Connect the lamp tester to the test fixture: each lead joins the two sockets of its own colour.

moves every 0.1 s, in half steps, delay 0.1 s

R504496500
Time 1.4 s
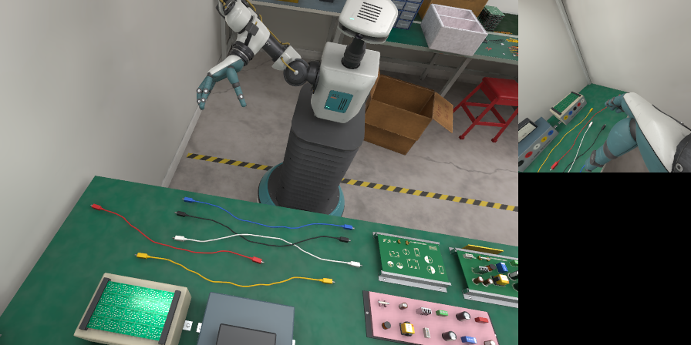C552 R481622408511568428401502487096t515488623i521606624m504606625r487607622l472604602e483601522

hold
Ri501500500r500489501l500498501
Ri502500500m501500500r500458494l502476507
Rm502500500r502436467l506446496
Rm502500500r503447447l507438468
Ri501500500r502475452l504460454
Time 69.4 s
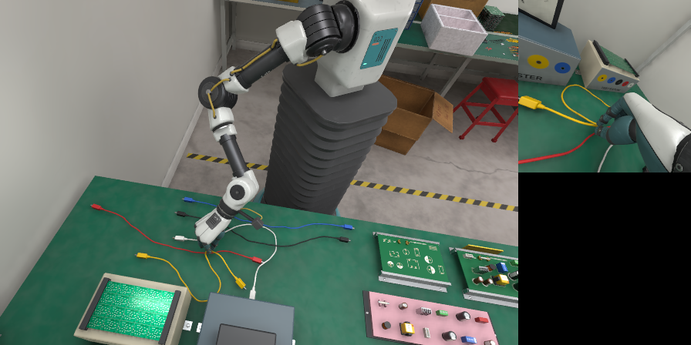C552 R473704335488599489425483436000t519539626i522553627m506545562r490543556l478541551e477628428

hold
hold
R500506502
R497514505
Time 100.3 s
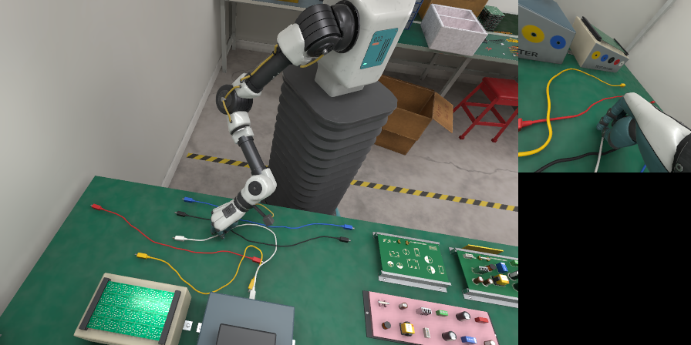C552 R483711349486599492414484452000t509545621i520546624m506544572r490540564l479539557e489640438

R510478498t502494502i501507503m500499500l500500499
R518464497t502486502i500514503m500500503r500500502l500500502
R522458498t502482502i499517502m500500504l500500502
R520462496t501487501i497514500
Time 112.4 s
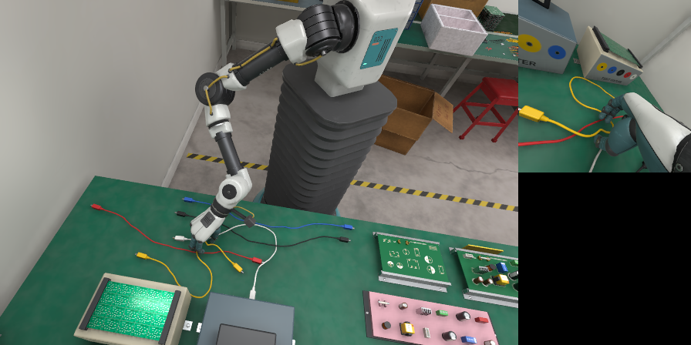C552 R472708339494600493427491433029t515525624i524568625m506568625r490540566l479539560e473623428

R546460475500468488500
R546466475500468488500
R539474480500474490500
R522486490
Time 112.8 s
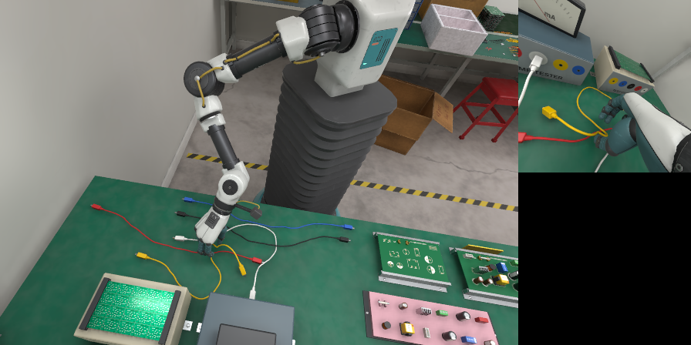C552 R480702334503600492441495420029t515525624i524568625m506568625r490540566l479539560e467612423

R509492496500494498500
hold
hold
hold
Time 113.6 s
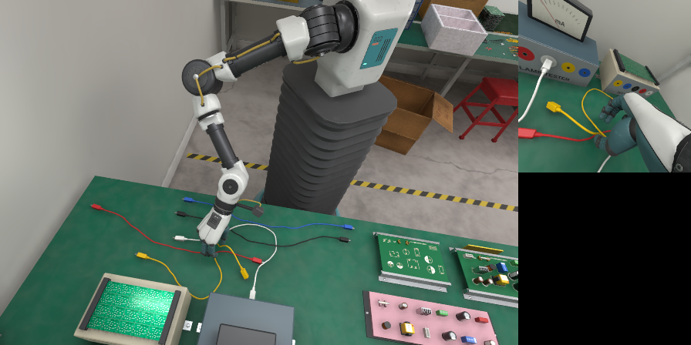C552 R480703336504600493441496419029t515525624i524568625m506568625r490540566l479539560e468613424

R506518533502506502500
R507514539
R508512543
R510508541
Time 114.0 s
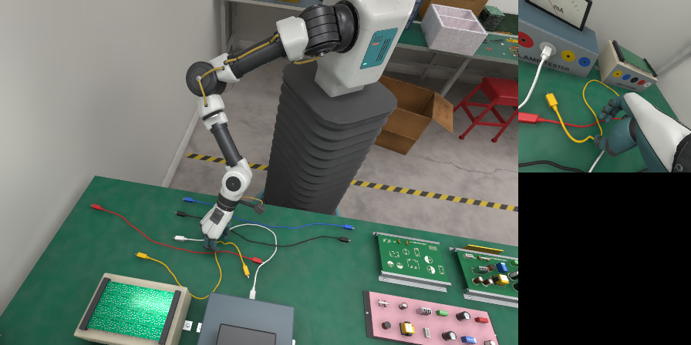C552 R482706343503600493439496421028t515525624i524568625m506568625r490540566l479539560e469616429

R511498539
R514486530
R512480520
R510480510
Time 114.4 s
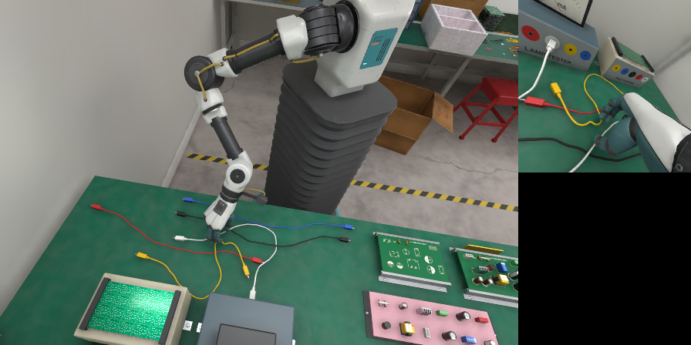C552 R484705349503600493439496421028t515525624i524568625m506568625r490540566l479539560e467612431

R509484504
hold
hold
hold
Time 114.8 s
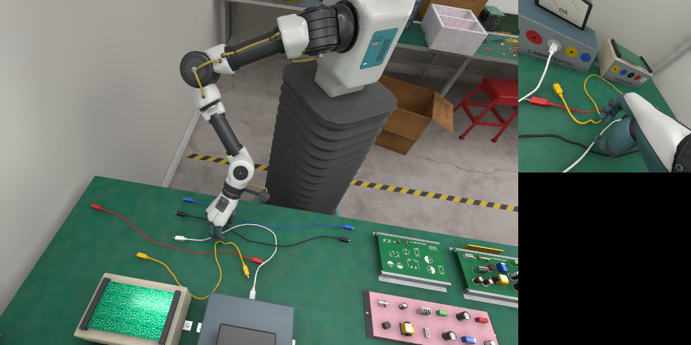C552 R485704350503600493439497421028t515525624i524568625m506568625r490540566l479539560e465609429

R510490488500508498500
R520484474498516498500
R534472453493528497500
R542468443491536496500
R551472434489540494500
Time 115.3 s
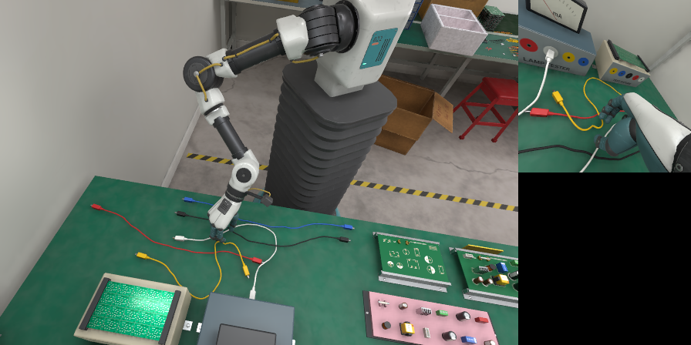C552 R488700344504599490429496430028t515525624i524568625m506568625r490540566l479539560e471619429

R551486434489540494500
R551504434489540494500
R549516438491540494500
R540524454493532495500
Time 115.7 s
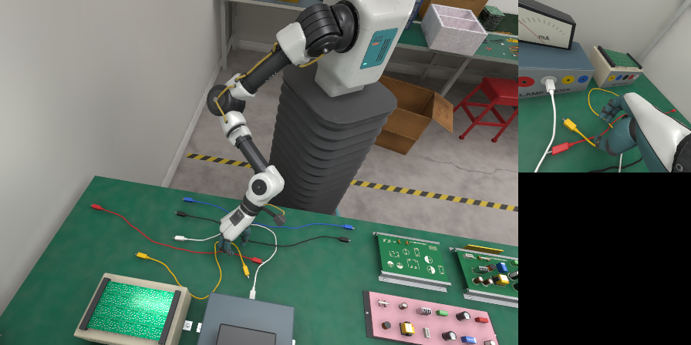C552 R497699330504598482413495452028t515525624i524568625m506568625r490540566l479539560e492643426

R525524471493524497500
R510516488
hold
hold
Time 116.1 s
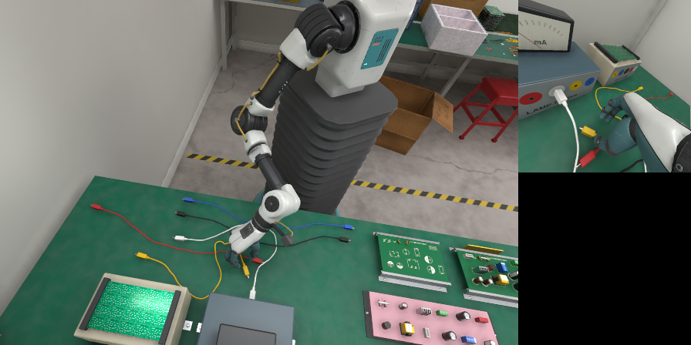C552 R501703325503598478407495465028t515525624i524568625m506568625r490540566l479539560e502649422

hold
hold
R505514495
R509530492
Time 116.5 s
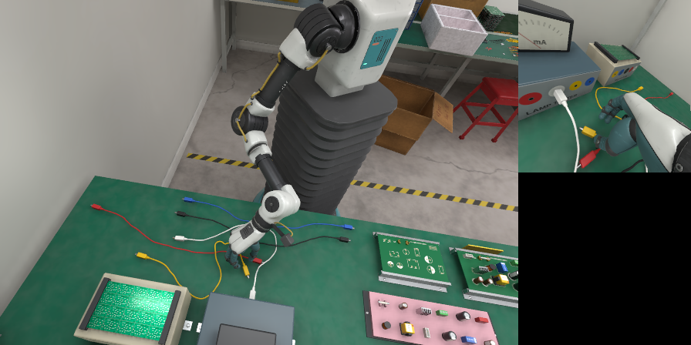C552 R501703325503597478407495464028t515525624i524568625m506568625r490540566l479539560e502650422

R511544492
R507542493
R504534497
R502520500
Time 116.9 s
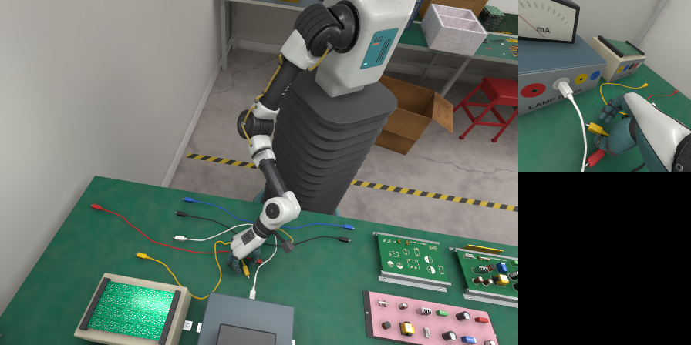C552 R502712323503598478407495464028t515525624i524568625m506568625r490540566l479539560e508652421

hold
hold
R500502500
hold
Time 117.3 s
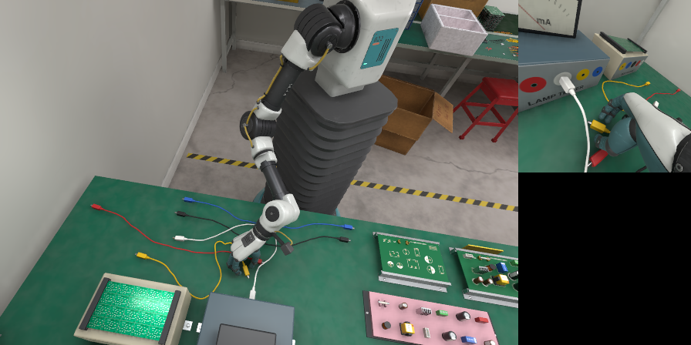C552 R502713323503597478407495464028t515525624i524568625m506568625r490540566l479539560e509652421

hold
R500502500500502500500t500511500i500489500m500489500
hold
Rt501510498i499496499m500496499
Rt503529488i498487495m499487494r500500498l500501498
Rt506543475i496479490m498479488r500500497l501500497
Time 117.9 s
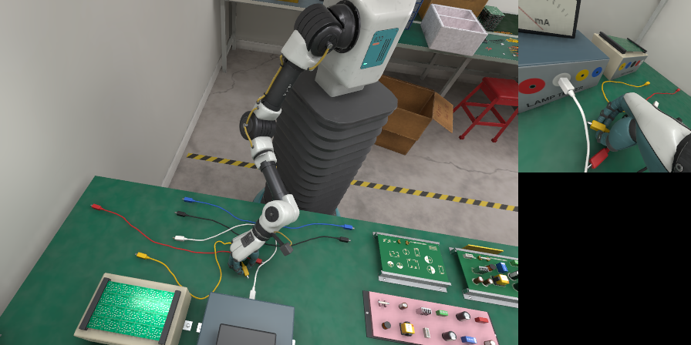C552 R502713323503597478407495465012t515534624i523561625m507561625r490540566l479539560e509652421

R502498502t507545472i496475488m498476487
Rt507543473r500500497l501500497
R502498502i498475488r500500497
Rt505538478i497479490m498480489l500500498
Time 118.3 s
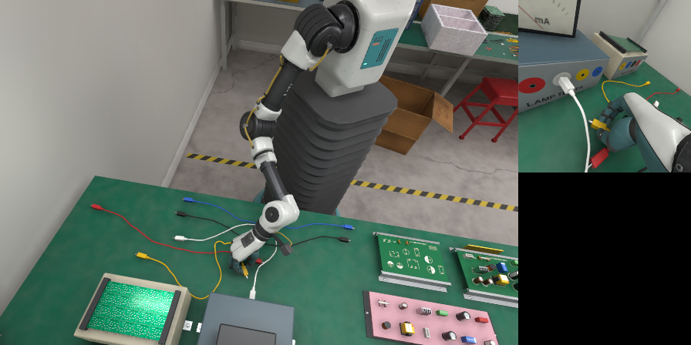C552 R502713323503597478406495465007t515537623i523560624m507559624r490540563l479539557e509653421

R502496502t504531484i497483493m499483492r500500497l500500498
R502486502502502500500l500500498
R502472500502506498500t503531485i500483493m498485493r500501497l500501498
R500454500501514496500t502528487i499485494r500501497l500501498
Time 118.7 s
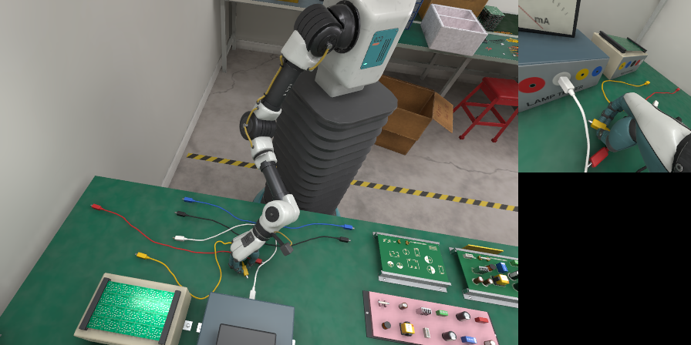C552 R502712323503598478406496466008t516537623i522559624m509559624r490540559l479539554e508652420

R501446504502520491500t502527488i499486495m496486494
R501446508504526489500t502526489i498487495r500501498l500501499
R500452512506530489500t502525489m498487494l500501499
R499460514506534487500i498488495r499501499
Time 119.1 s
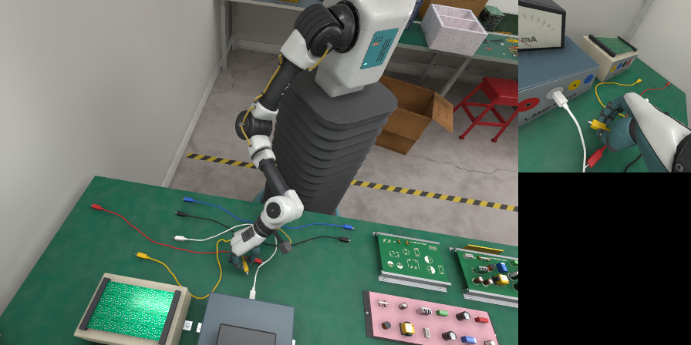C552 R502703324506598479402502479008t515536623i524559625m506559625r490541557l478541552e504650418

R499464516508536486500t503524489r499502499l500501499
R499470516508536486500t503525489
R499476516506536487500t503529486i497486494m500485492
R499484516506536487500
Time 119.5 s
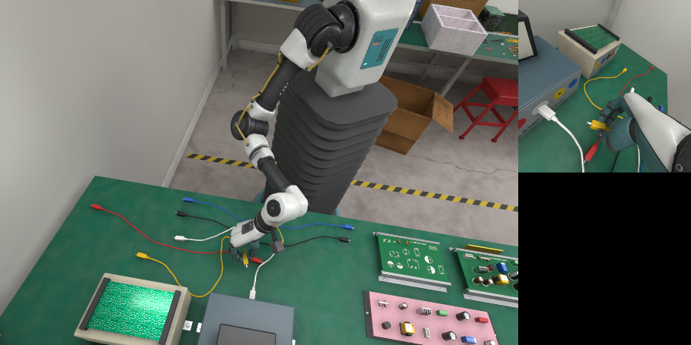C552 R502697327510598481401511503007t515537623i525559624m506559625r490543556l478542551e501647414

R499488516506536487500t503526488i497487495m499486493
R498494511508534486500
R497498505506532487500
R497504496504526489500
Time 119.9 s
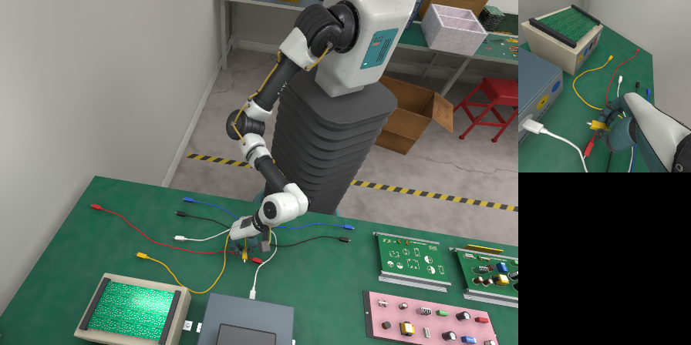C552 R501695330515597481406520527007t514537623i524559624m505559624r490543556l478542551e498644410

R500506490503518493500t504528487i497486495
R500504490
hold
R502498500500500500500
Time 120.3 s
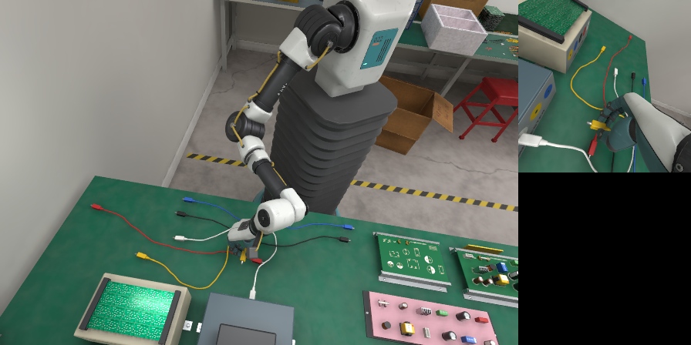C552 R501697328517597481410523537007t514537623i524559625m505559624r490543556l478542551e499644407

hold
Rt504526489i497487495m501487494
hold
R500496498t504525489
R499498482496498501500i497488495m499487494
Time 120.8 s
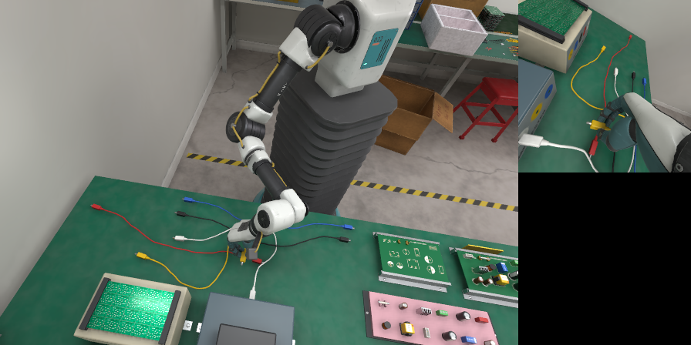C552 R501697328517597481410523538007t515537623i524559625m507559625r490543556l478542551e499644407

R497502462492496501500t503523491i498488496m499488495
R496504444490494502500t503522491i498489496
R494506436488492502500
R494504438t502521492m499489495
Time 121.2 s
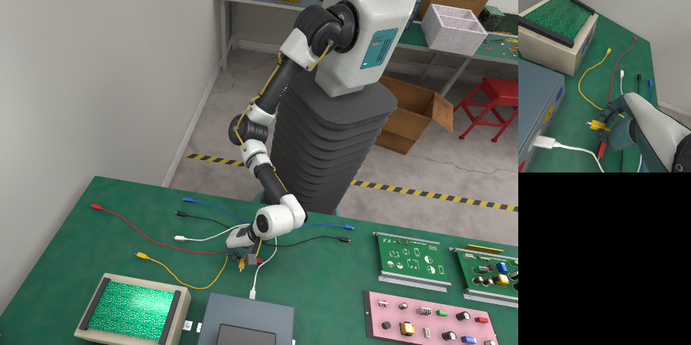C552 R500698320517596477409524534007t515537624i524559625m506559625r490543556l478542551e503645402

R497504450t502522491m499488495
R497502462498500500500t503525489i497487495m499487494
R497500472t502519493i498491497m500491496
R499498484t502518493
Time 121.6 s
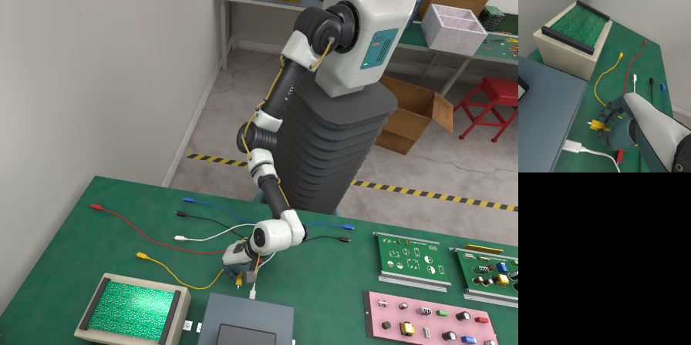C552 R498699310517595475408525531007t515537624i524559625m505559625r490543556l478542551e509645396

hold
hold
Rt501517494
hold
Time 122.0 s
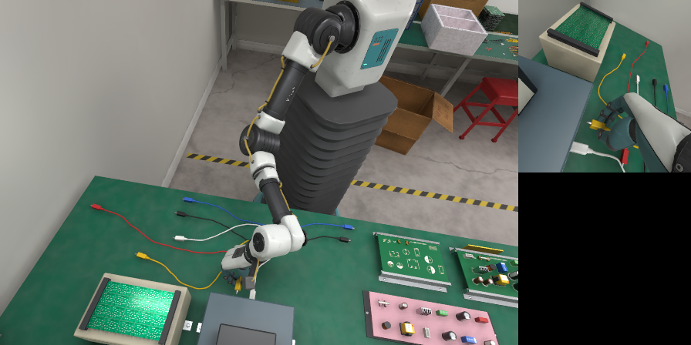C552 R498699309517595474408525531007t515537624i524559625m506559625r490543556l478542551e510645395

Rt501518493
R500496502
hold
R498496502
hold
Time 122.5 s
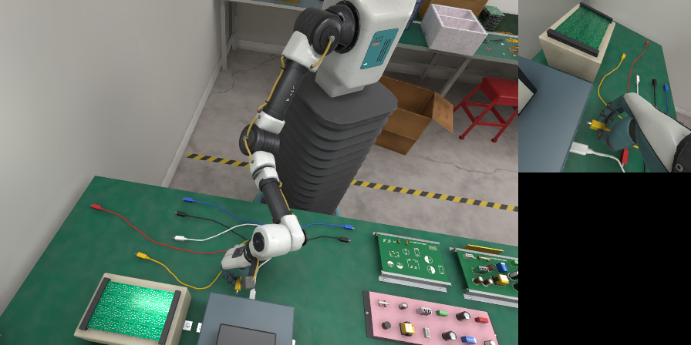C552 R498699309517595474408525531008t515536624i524559625m506559625r490543556l478542551e509645395

hold
hold
R501496494500496500500
R502498487502494500500
R501498482
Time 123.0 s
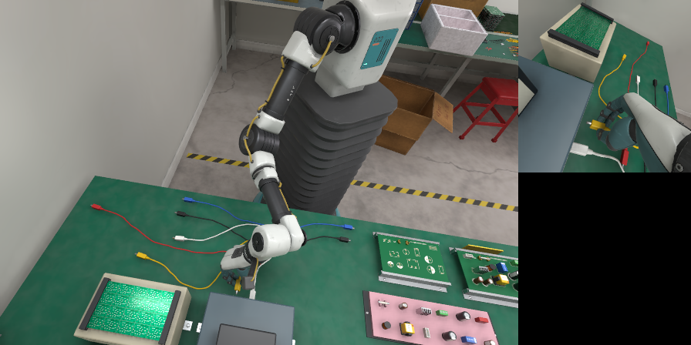C552 R498699308518595475408525530008t515536624i524559625m506559625r490543556l478542551e510644394

R500498480502502500500
R501496482502506500500
R503494483502508500500
R504494489500506500500t502520492i498490496m500490495
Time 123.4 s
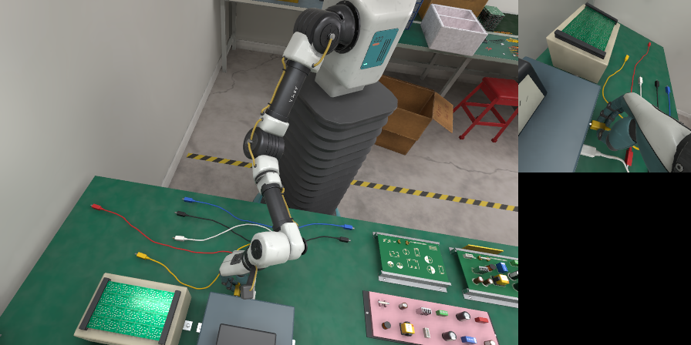C552 R497699305518596477409525533008t514537624i524559625m506559625r490543556l478542551e513643389

R502494491t503523490i498488495m500488494
Rt504526489i498486495m500486493
Rt505529486i497485494m499484492
Rt505530486
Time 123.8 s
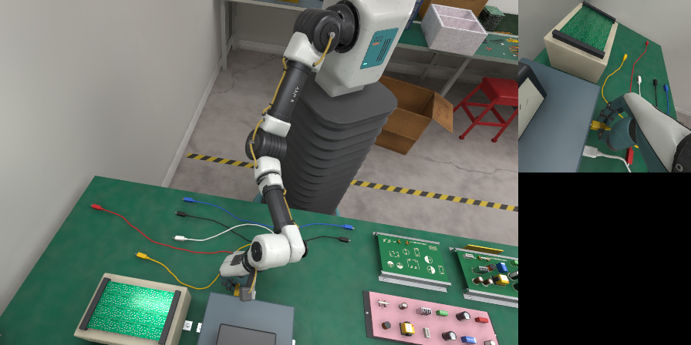C552 R497700305517596477409525534007t514537624i524559625m507560625r490543556l478542551e514643388

R504494489498502500500t505529486
R503494483500506500500t505528487
R504492477502510500500
R503490475502512500500t506526488i498486494m500485492
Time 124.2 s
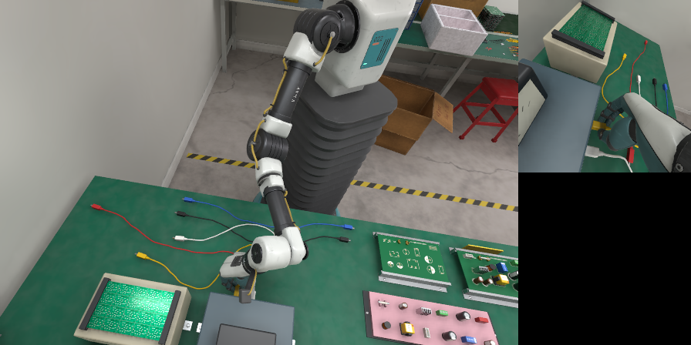C552 R497700304517596478411524538007t512538623i523559625m505560625r490543556l478542551e516642386

R505490475502512500500
R508490476502510500500
R510490478502508500500t507527487i498485494m500482492
R508490480500506500500t508530485i498483493m500480491
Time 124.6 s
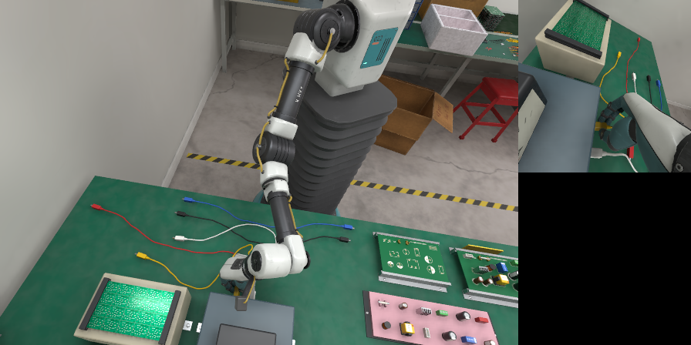C552 R497699303515597481414522546007t511539623i522560625m505562625r490543556l478542551e520640381

R506492487496500501500t509532483i498481492m500479490
R503494495490490500500
R502496502490486500500t507531484i497482492
Rt505529485i496483493m496480491
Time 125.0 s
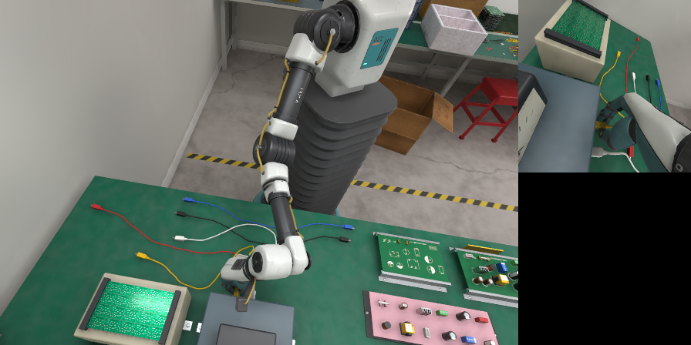C552 R497699303515597479413523542006t514539623i525559625m509562625r490543556l478542551e518641384

R506492497t504527487i496485494m496482492
R506492497496498501500t504525488i497486494m497484493
Rt505525489m499484493
Rt505524489i497485495m499484493
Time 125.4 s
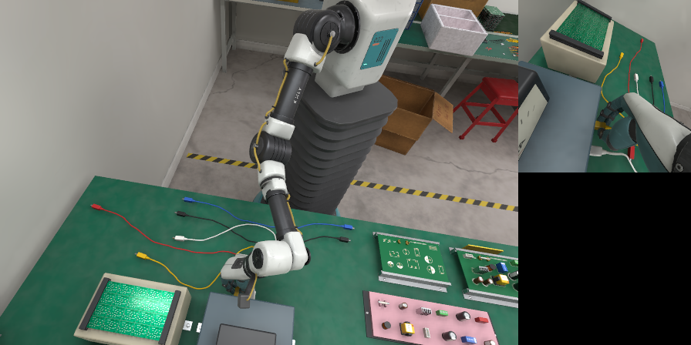C552 R498699303516596478412524541007t514539623i524560625m506561625r490543556l478542551e517642385

Rt504524490i497486495
Rt503516494i498491497m500490496r500499502l500499501
Rt502500499i500501499m501500498r500498506l501498505
Rt501489501i500508500m501507500r500499506l501499506
Rt501487501i500508500m501508500r500498508l501498507
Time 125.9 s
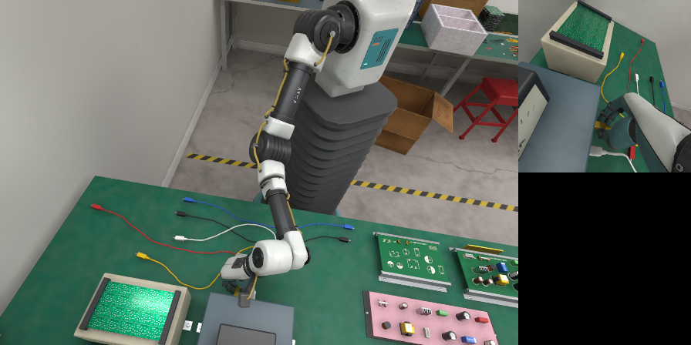C552 R498699303516596478412524540009t514537623i524561625m506562625r490541559l478540553e517642385

Rt501487501i500508500m500507500
Rt500494500i500503500
Rm500501500l500500501
Rt500501500i500499500m500499500
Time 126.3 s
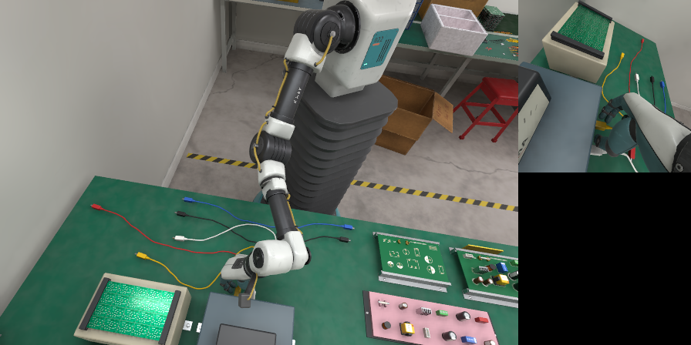C552 R498699303516596477412524540029t515525624i524569625m506569625r490540566l478539559e517642385

hold
R501494504500498500500
R500484508500494500500
R498472513498490500500
R497464515496482503500
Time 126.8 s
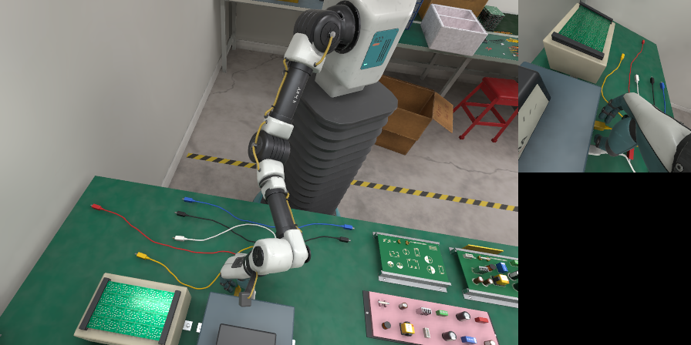C552 R498697304516596477410524537028t515525624i524568625m506568625r490540566l478539559e515642387

R497464517497474505500
R501476514497466505500
R504488509495462505500
R507496505495460505500
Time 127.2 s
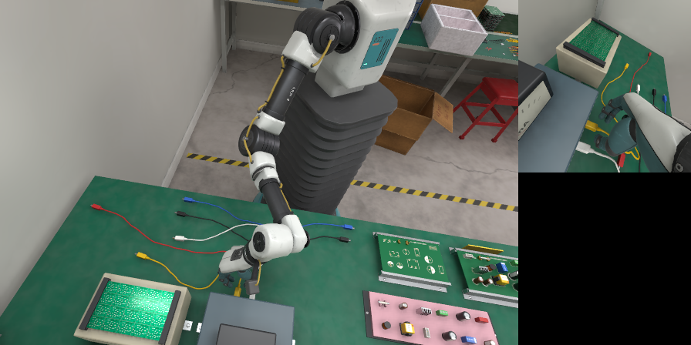C552 R498692306518596479404522517028t515525624i524568625m506568625r490540566l478539559e508643393

R507496503495460507500
R505494503493460507500
R505496505493460507500
R505496505493460505500
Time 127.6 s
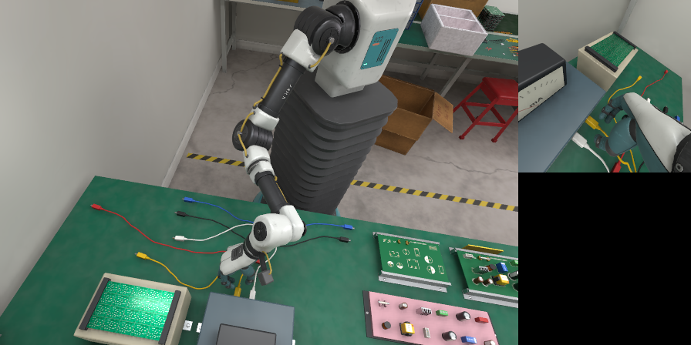C552 R498692306519596480402517490028t515525624i524568625m506568625r490540566l478539559e503643400

R507496505495460505500
R505496503495460505500
R507498505495460507500
R507500513493460505500
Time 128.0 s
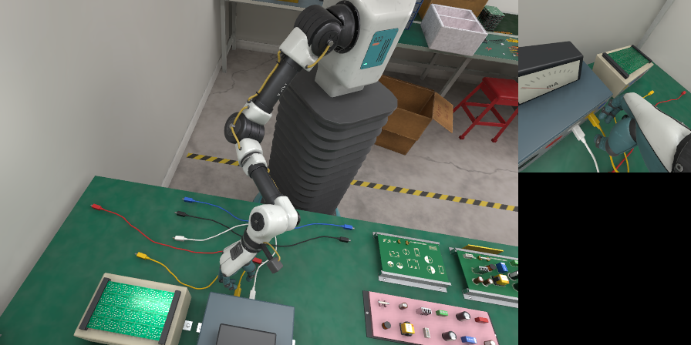C552 R499692307520596482408513464028t515525624i524568625m506568625r490540566l478539559e497642405

R508502523493460505500
R509506535495460505500
R511510539495460507500
R512512543495460507500
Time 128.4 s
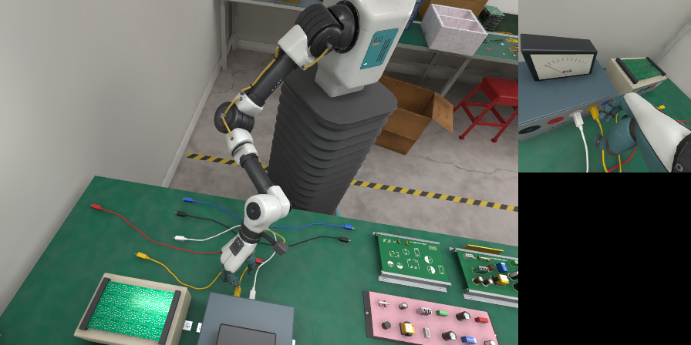C552 R501694313521597485421507440028t515525624i524568625m506568625r490540566l478539559e488637413

R512512543493460505500
R512510543495460505500
R512510543495460505500
R512510541495460505500
